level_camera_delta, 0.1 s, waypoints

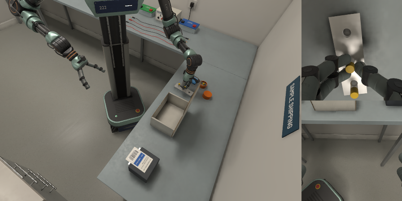R -273 692 647, 67 67 -32, -44 0 -90, 126, tips 0 -75 146, 12 74 147, -12 74 147. L 304 835 740, 0 100 0, -74 0 -67, 3, tips 0 12 146, 12 -9 148, -12 -8 147. Base. Camera 882, 6 81 59, 100 -7 0

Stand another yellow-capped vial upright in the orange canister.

R500500501 L500485500499500499497t500496499i500501499m500500499 B500500500
